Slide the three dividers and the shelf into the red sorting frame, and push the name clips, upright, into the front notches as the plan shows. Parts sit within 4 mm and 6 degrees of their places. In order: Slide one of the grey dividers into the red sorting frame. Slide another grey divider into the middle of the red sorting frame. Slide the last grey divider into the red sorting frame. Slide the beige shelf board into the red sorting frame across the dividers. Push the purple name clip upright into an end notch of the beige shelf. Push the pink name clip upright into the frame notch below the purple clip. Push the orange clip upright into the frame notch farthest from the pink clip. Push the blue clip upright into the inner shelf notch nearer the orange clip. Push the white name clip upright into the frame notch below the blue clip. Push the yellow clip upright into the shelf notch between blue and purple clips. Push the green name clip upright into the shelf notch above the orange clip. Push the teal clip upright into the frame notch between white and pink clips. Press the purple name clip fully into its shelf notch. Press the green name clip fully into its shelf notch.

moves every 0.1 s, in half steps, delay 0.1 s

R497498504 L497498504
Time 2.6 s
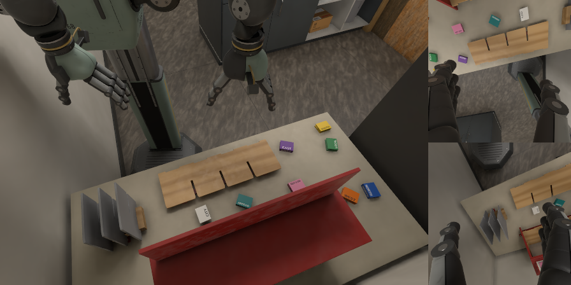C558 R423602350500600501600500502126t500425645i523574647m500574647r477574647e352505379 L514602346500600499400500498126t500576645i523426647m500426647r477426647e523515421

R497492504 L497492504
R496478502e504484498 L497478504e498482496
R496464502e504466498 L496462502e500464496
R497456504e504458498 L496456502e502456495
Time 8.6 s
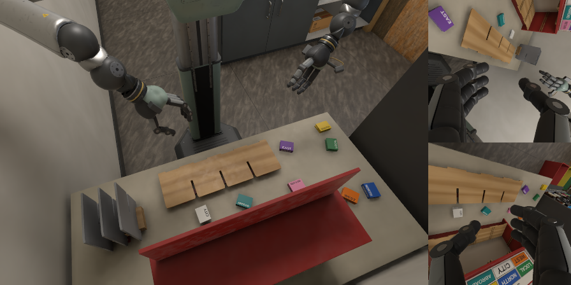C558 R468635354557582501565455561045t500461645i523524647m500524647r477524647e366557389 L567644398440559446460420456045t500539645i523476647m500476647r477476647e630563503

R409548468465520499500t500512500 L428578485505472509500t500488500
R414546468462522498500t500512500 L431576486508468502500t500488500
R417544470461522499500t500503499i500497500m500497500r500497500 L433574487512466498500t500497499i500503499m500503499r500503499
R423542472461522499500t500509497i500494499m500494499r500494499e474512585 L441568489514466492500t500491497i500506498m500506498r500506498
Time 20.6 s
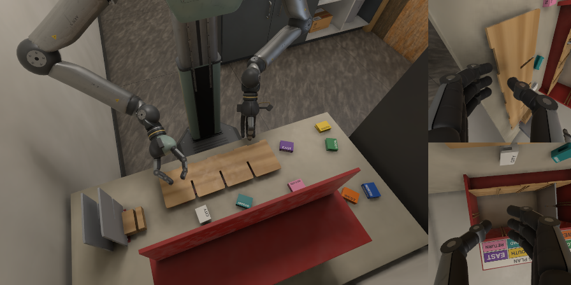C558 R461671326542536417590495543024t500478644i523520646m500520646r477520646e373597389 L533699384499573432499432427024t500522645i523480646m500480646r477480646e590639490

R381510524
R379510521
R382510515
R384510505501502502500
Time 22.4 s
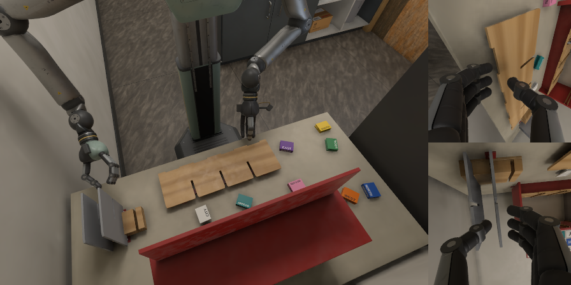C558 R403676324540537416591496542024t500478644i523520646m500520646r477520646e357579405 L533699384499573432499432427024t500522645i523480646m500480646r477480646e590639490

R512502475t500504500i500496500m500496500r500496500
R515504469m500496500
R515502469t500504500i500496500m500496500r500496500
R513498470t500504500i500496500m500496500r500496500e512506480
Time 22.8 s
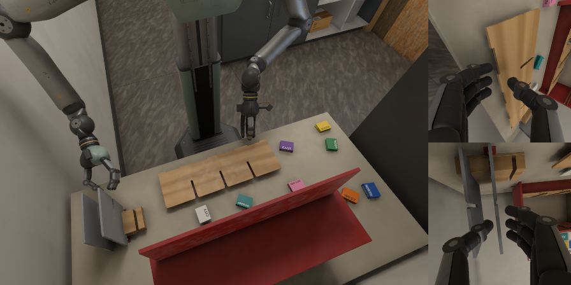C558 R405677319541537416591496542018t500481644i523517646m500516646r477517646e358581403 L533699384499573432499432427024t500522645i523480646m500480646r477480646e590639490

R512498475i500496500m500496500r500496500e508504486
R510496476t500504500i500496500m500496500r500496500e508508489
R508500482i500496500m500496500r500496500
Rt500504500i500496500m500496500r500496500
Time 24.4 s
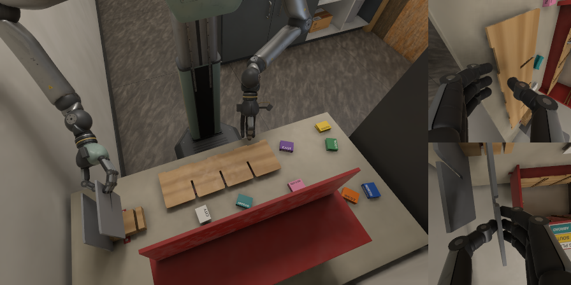C558 R415661313540537416591496542000t500490644i523507645m500507646r477508646e356573406 L533699384499573432499432427024t500522645i523480646m500480646r477480646e590639490

R623496519
R626500522
R620498523e539546451
R620498523e548550446
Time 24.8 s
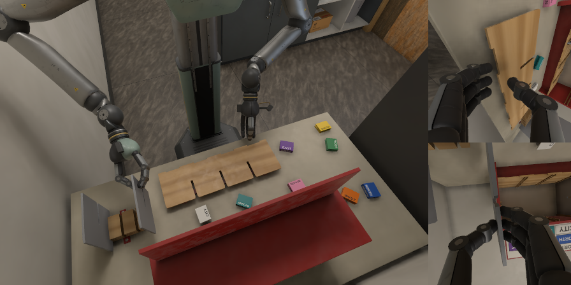C558 R441660316540538417591496542000t500490644i523507645m500507646r477508646e360580399 L533699384499573432499432427024t500522645i523480646m500480646r477480646e590639490

R623498521e556556444
R623500521
R624500523
R624500523
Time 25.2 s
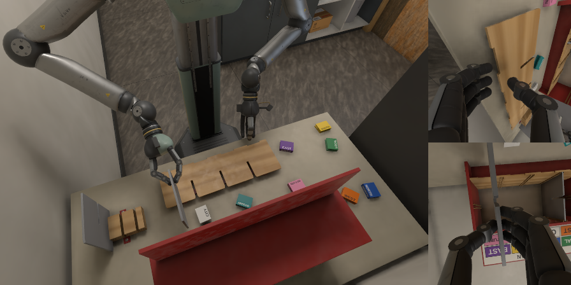C558 R467661320540537417591496542000t500490644i523507645m500507646r477508646e371591388 L533699384499573432499432427024t500522645i523480646m500480646r477480646e590639490

R624500523e590562455
R617500522e595556461
R613498522e595552468
R589498517
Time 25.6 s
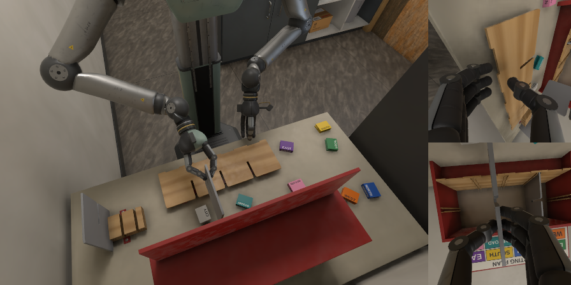C558 R493661324540538417591496542000t500490644i523507645m500507646r477508646e390605378 L533699384499573432499432427024t500522645i523480646m500480646r477480646e590639490

R560498513
R527498508
hold
hold
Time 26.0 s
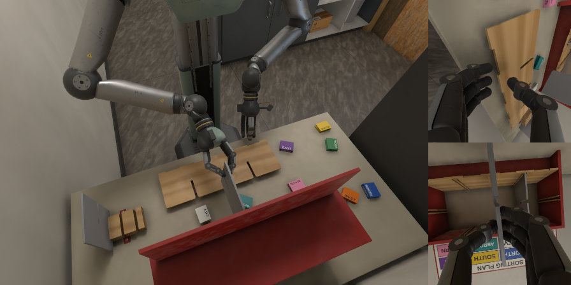C558 R505661326540538416591496542000t500490644i523507645m500507646r477508646e402611375 L533699384499573432499432427024t500522645i523480646m500480646r477480646e590639490

hold
hold
hold
R500500496494498497500
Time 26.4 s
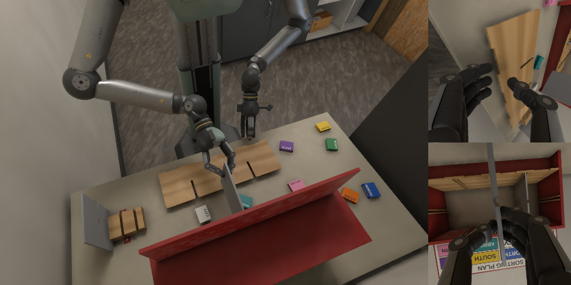C558 R504661326540538417591496542000t500490644i523507645m500507646r477508646e402611375 L533699384499573432499432427024t500522645i523480646m500480646r477480646e590639490

R500504491488498495500
R500504491487498493500
R501502490487498493500
R503502485490498494500
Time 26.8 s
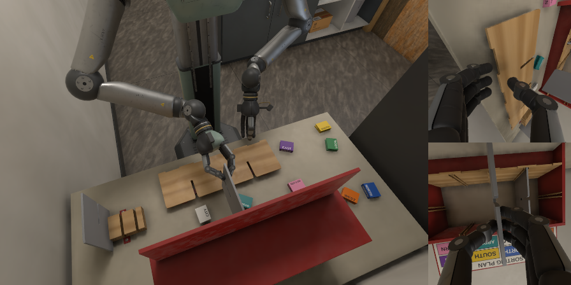C558 R504662323543530415590495543000t500490644i523507645m500507646r477508646e403613376 L533699384499573432499432427024t500522645i523480646m500480646r477480646e590639490

R505500481
R506498478497500499500
R508498477e512492489
R512498468
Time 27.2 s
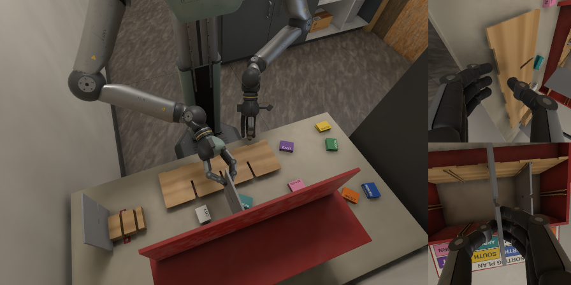C558 R506662318544526414590495544000t500490644i523507645m500507646r477508646e405613375 L533699384499573432499432427024t500522645i523480646m500480646r477480646e590639490

R515500457i500490496m500488494
R519500451
R520498445
R523498437
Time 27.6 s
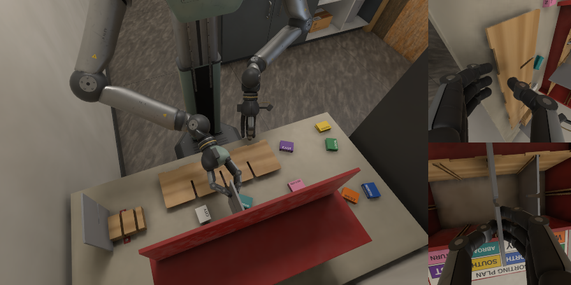C558 R509663309544526414590496544000t500490644i523507645m500507646r477508646e407612373 L533699384499573432499432427024t500522645i523480646m500480646r477480646e590639490

R523500430e532490483
R525500429
R523502430
R520500445
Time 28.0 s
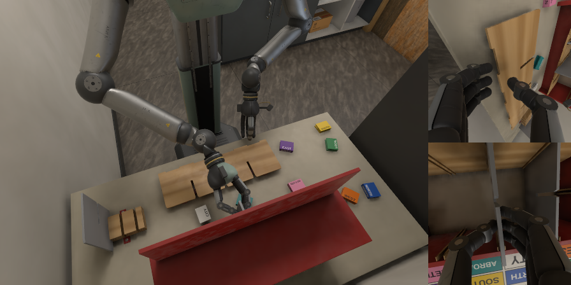C558 R515662291544525414590495544000t500490644i523507646m500507646r477508646e415610369 L533699384499573432499432427024t500522645i523480646m500480646r477480646e590639490

R514500463
R509502475
R505502484
R502502492
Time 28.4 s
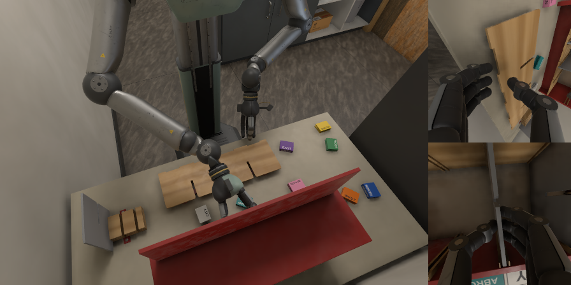C558 R518662285544526414590495544000t500490644i523508646m500507646r477508646e419610369 L533699384499573432499432427024t500522645i523480646m500480646r477480646e590639490

hold
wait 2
R501504497t500509496i500495498m500494497r500494497
Rt500500501i500499500m500499500r500499500
Rt500499500i500501500m500501500r500501500
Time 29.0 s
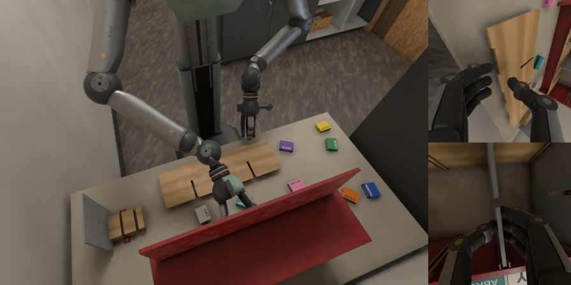C558 R518662285544526414590495544000t500490643i523508646m500508646r477508646e419610369 L533699384499573432499432427024t500522645i523480646m500480646r477480646e590639490

hold
Rt500500499i500501500m500501500r500501500
Rt500499500i500501500m500501500r500501500
Rt500495500i500506500m500505500r500506500
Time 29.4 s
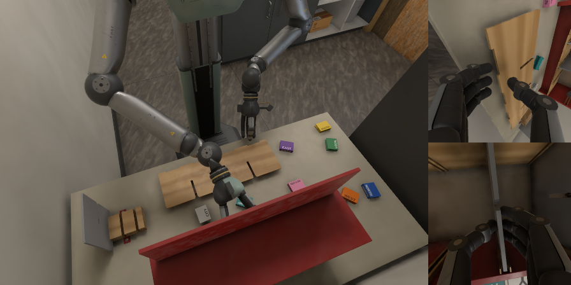C558 R518663284544526414590496544004t500487644i523509646m500510646r477510646e420611368 L533699383499573432499432427024t500522645i523480646m500480646r477480646e590639490

R498496508t500490500i500510500m500510500r500510500
R491498525
R481498545t500495500
R463498570500500500500t500498500e456496508
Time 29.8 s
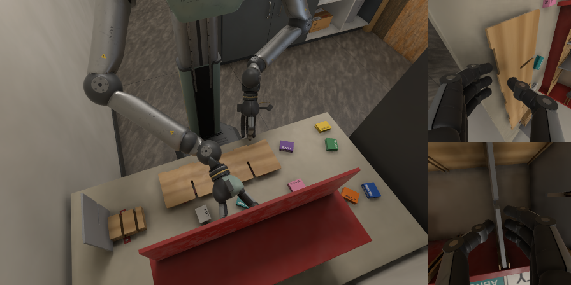C558 R517663286544526414590496544019t500480644i523517646m500517646r477517646e418611369 L533699384499573432499432427024t500522645i523480646m500480646r477480646e590639490

R443500586t500500501e441494512
R416504576501500502500
R396510553503500501500
R384512539503502501500
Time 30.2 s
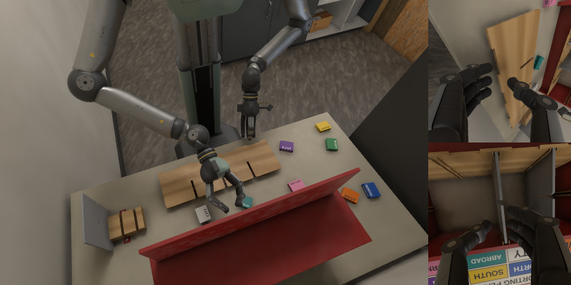C558 R502664303543527414590496544023t500479645i523519646m500520646r477520646e400608374 L533699384499573432499432427024t500522645i523480646m500480646r477480646e590639490

R384512534503500501500
R385512531503500501500e420464533
R381512533503502501500e424460535
R387510535503500501500e430460539
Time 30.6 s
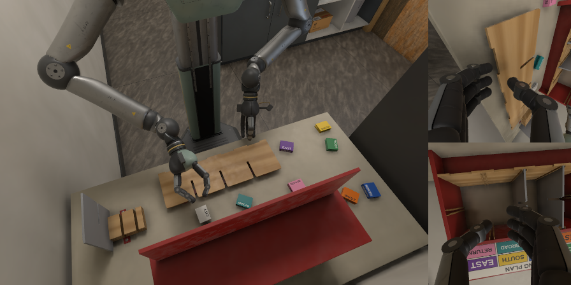C558 R480667310543530415590495544023t500479645i523519646m500520646r477520646e386603380 L533699384499573432499432427024t500522645i523480646m500480646r477480646e590639490

R382512535504500503500
R386512533
R384512534502502504500
R386512533504502503500
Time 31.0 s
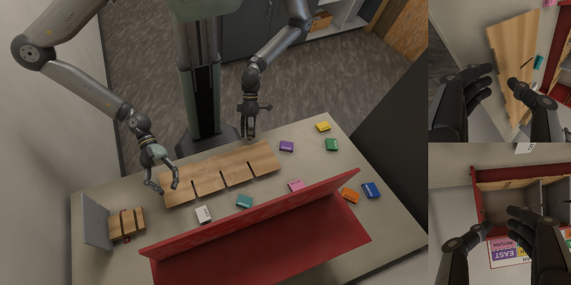C558 R455670317542532415590495543023t500479645i523519646m500520646r477520646e371594389 L533699384499573432499432427024t500522645i523480646m500480646r477480646e590639490

R388510532503500501500
R383512532503500501500
R387510531504500503500
R380512523
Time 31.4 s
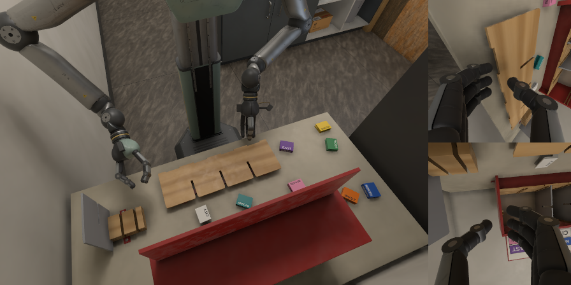C558 R430672324541535416590495543023t500479645i523519646m500520646r477520646e361585399 L533699384499573432499432427024t500522645i523480646m500480646r477480646e590639490

R383510512501500502500
R389508488
R401506470
R421504468
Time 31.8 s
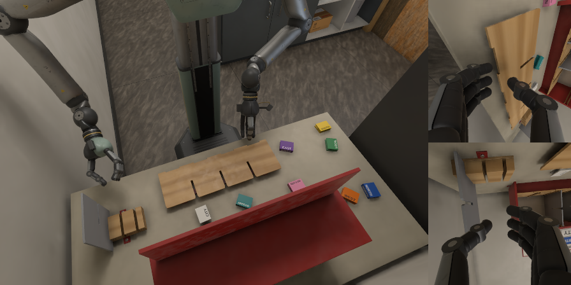C558 R404675326541537417590496543023t500479645i523519646m500520646r477520646e357579405 L533699384499573432499432427024t500522645i523480646m500480646r477480646e590639490

R450500475
R477498487
R494498497500502500500
hold
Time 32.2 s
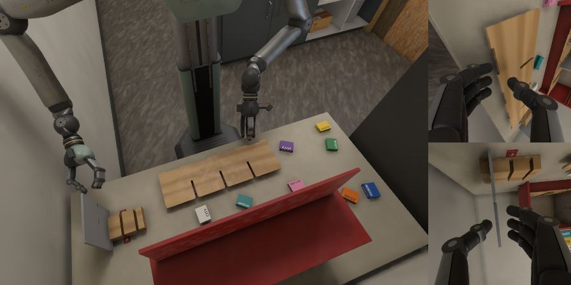C558 R391676320541537417590496543023t500479645i523519646m500520646r477520646e357579405 L533699384499573432499432427024t500522645i523480646m500480646r477480646e590639490

R502496504
R503498501t500502500i500499500m500499500r500499500
R505500488t500505500i500496500m500496500r500496500
R512502475t500505500
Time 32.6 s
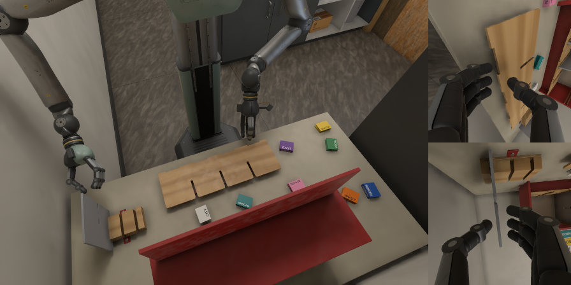C558 R391676320540537416591496542023t500479645i523519646m500520646r477520646e357579405 L533699384499573432499432427024t500522645i523480646m500480646r477480646e590639490

R513502470t500505500i500496500m500496500r500496500
R513502470t500505500i500496500m500495500r500496500e511508483
R514500472t500505500i500496500r500496500
R512498473t500505500i500496500m500495500r500496500
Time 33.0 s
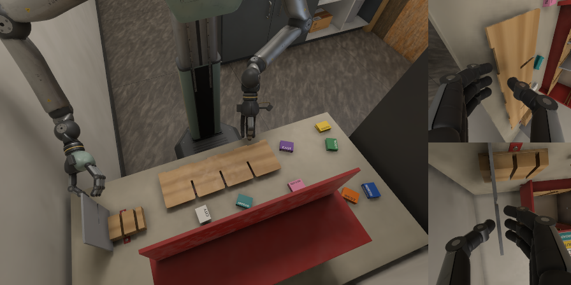C558 R394677313541537416591496542011t500485645i523514646m500514646r477515646e359582402 L533699384499573432499432427024t500522645i523480646m500480646r477480646e590639490

R511498478t500505500i500496500m500495500r500496500
R507496480t500505500i500496500m500495500r500496500
R505496488t500503500i500496500m500498500r500496500
Rt500500499i500501500m500501500r500495500
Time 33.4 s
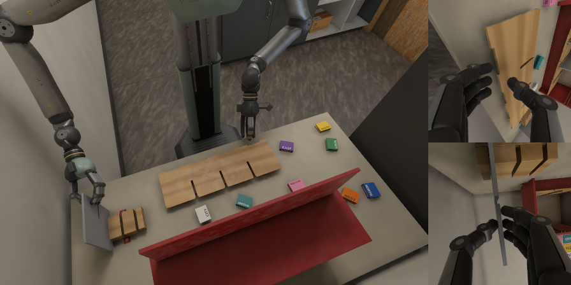C558 R396677308540537416591496542003t500489645i523510646m500510647r477511647e360583400 L533699384499573432499432427024t500522645i523480646m500480646r477480646e590639490

Rt500509496i500497499m500495498r500497499
R502498504t500518491i500493497m500490496r500493497
Rt500524487i500488495m500487495r500490495
R502494504t500522488r500489495
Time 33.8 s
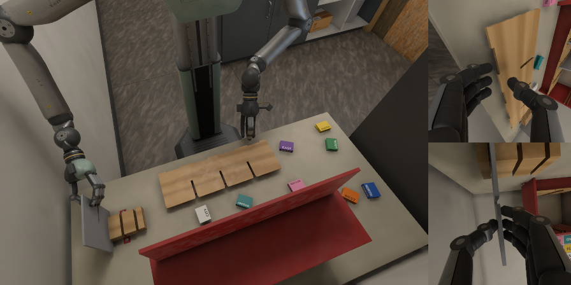C558 R396677307540537416591496542001t500491645i523510646m500509647r477510647e360583400 L533699384499573432499432427024t500522645i523480646m500480646r477480646e590639490

R502476504i500488495m500487495
R502454504
R502432504r500488494
R509426504
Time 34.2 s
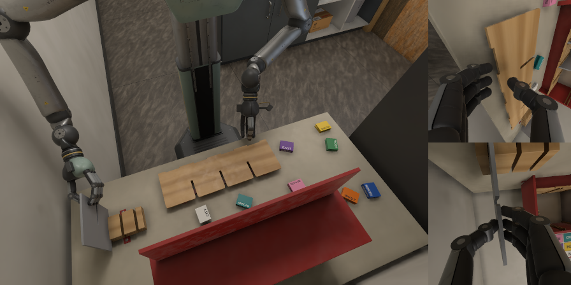C558 R396673307540537416591496542000t500491644i523509646m500509647r477509647e358579402 L533699384499573432499432427024t500522645i523480646m500480646r477480646e590639490

R542438506
R582462512
R610480513
R618494515
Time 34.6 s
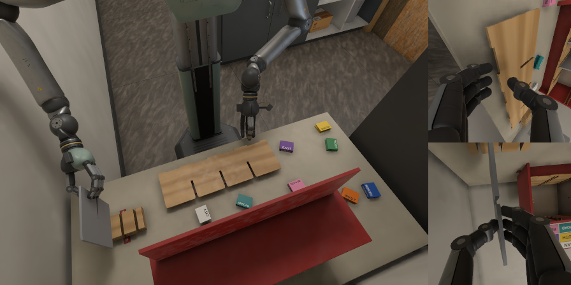C558 R405661308540537416591496542000t500491644i523509646m500509647r477509646e355572407 L533699384499573432499432427024t500522645i523480646m500480646r477480646e590639490

R622500517
R619500517
R622500517e532538455
R616500516e538536449
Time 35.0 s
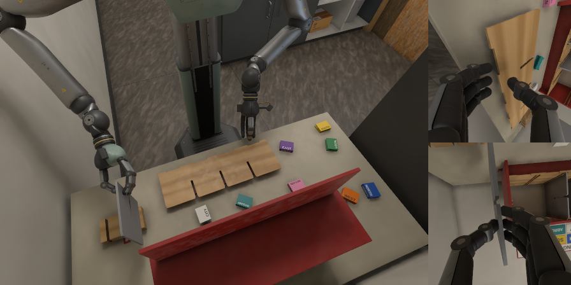C558 R431660311540537416591496542000t500491644i523509646m500509647r477509646e359578400 L533699384499573432499432427024t500522645i523480646m500480646r477480646e590639490

R618498515e544544451
R622500517e551552451
R614498517
R606498515
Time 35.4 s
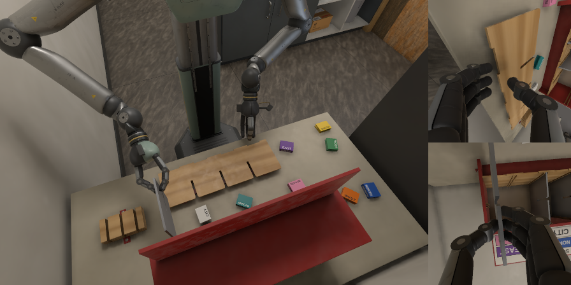C558 R457661314540537416591496542000t500491644i523509646m500509647r477509646e368588390 L533699384499573432499432427024t500522645i523480646m500480646r477480646e590639490

R585500513
R559500511
R529496507
hold
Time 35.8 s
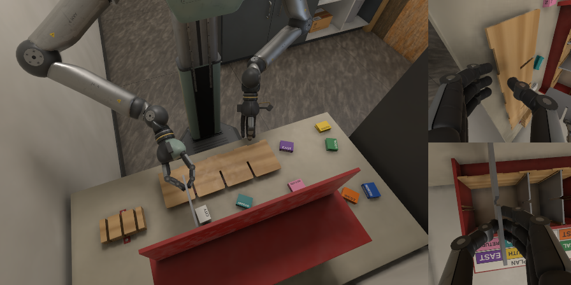C558 R475661316540537416591496542000t500491644i523509646m500509647r477509646e379597383 L533699384499573432499432427024t500522645i523480646m500480646r477480646e590639490

R499498503
hold
hold
hold
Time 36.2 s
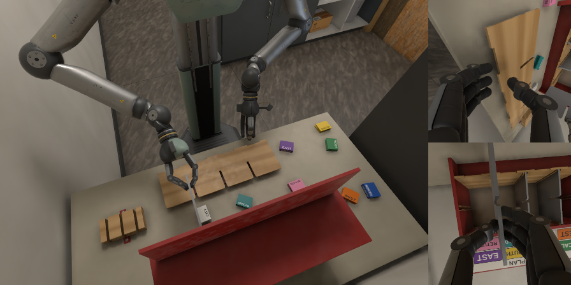C558 R476661316540537416591496542000t500491644i523509646m500509647r477509646e379597382 L533699384499573432499432427024t500522645i523480646m500480646r477480646e590639490

R498504492497496499500
R497508481494494497500
R499504478
R506500478
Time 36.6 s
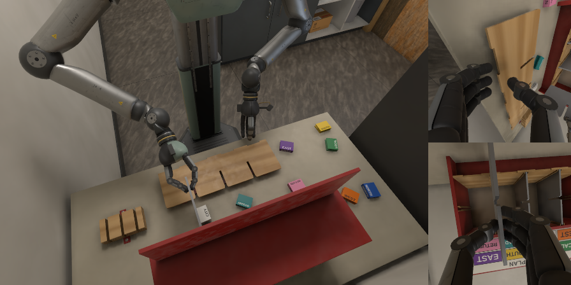C558 R476662313543535417590496544000t500491644i523509646m500509647r477509646e379597382 L533699384499573432499432427024t500522645i523480646m500480646r477480646e590639490

R510496476
R510498476e515496485
R513500470
R518500458
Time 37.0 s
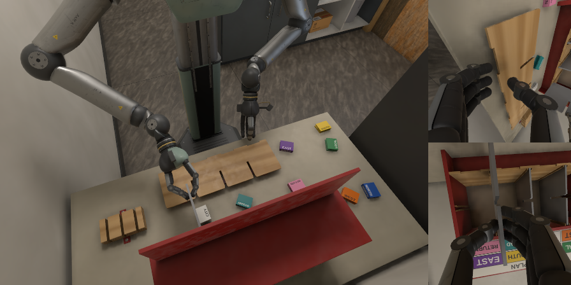C558 R477663307543534417589496544000t500491644i523509646m500509647r477509646e383597379 L533699384499573432499432427024t500522645i523480646m500480646r477480646e590639490

R519500448
R521500443
R523498437
R525500434
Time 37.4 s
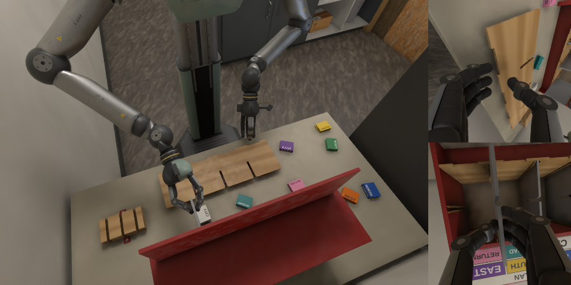C558 R482663295543534416589495544000t500491644i523509646m500509647r477509646e388598375 L533699384499573432499432427024t500522645i523480646m500480646r477480646e590639490

R526502431e545502473
R523502435t500520490m500486494e545500473
R518502446
R514502463
